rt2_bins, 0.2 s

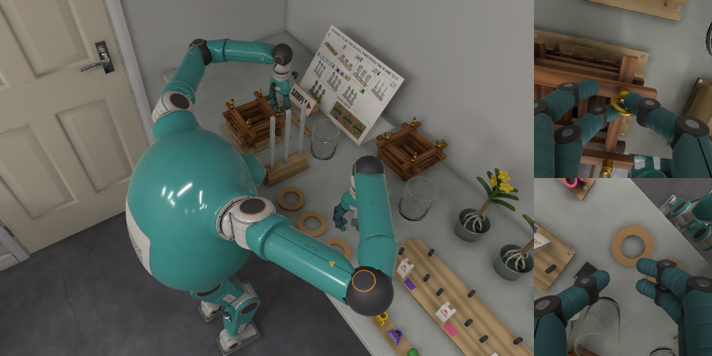R 305 -313 206, -1 -1 -100, -70 71 0, 25, tips 0 -22 146, 12 21 147, -12 20 146. L 445 264 139, -1 0 -100, 14 -99 -1, 10, tips 0 10 143, 12 -31 146, -12 -5 146. Base. Camera -232 -705 1178, 34 53 -78, 85 -53 1

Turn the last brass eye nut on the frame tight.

0 128 128 128 128 128 128 204 128 128 128 128 128 128 128 128 128 128 127 128 128 128 128 238 128 128 128 128 128 128 128 128 128 128 128 128
